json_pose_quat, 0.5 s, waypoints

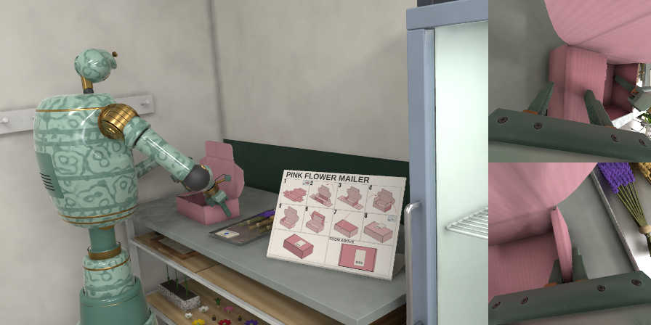R 478 -176 28, 48 -4 -88, -11 -99 -1, 9. L 482 84 88, 25 -52 -82, -25 -85 47, 55. Base. Camera -663 -1778 635, 60 77 -20, 77 -63 -9
{"right": {"position": [0.478, -0.176, 0.028], "rotation": [0.009, 0.968, -0.053, 0.246], "gripper": 0.009}, "left": {"position": [0.482, 0.084, 0.088], "rotation": [0.260, 0.949, -0.087, 0.156], "gripper": 0.055}, "base": [0.000, 0.000, 0.000]}

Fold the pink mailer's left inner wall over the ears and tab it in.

{"right": {"position": [0.479, -0.175, 0.025], "rotation": [0.006, 0.966, -0.055, 0.251], "gripper": 0.008}, "left": {"position": [0.483, 0.078, 0.082], "rotation": [0.239, 0.954, -0.083, 0.158]}}
